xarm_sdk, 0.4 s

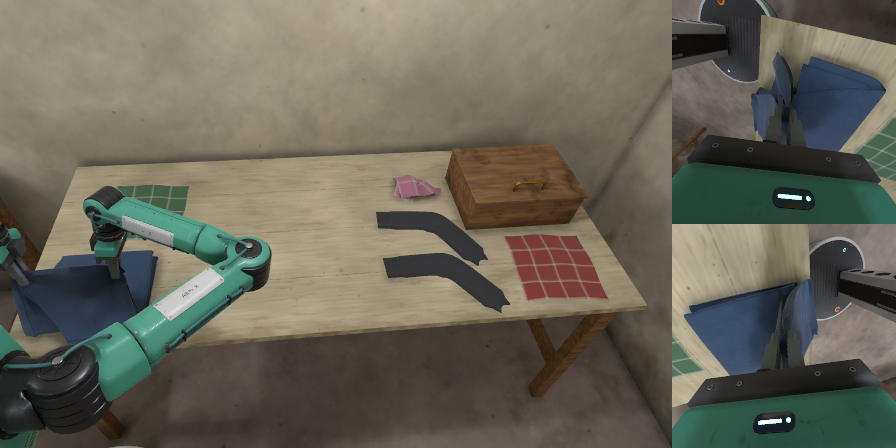R 489 -170 187, -19 14 -97, -98 -1 19, 10. L 484 54 188, -19 -15 -97, 98 0 -19, 8. Base. Camera -281 -624 1169, 67 -10 -74, -11 -99 3
right.set_servo_cartesian([488.6, -170.2, 187.5, 168.7, 7.9, -91.3])
right.set_gripper_position(81)
left.set_servo_cartesian([484.4, 53.8, 188.4, -168.8, 8.2, 91.8])
left.set_gripper_position(63)
base.move(0.0, 0.0, 0.0)

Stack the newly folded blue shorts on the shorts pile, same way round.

right.set_servo_cartesian([531.3, -170.4, 171.1, 166.3, 7.9, -92.1])
right.set_gripper_position(43)
left.set_servo_cartesian([527.1, 54.5, 171.0, -166.1, 7.8, 92.5])
left.set_gripper_position(39)
base.move(0.0, -0.1, 0.0)
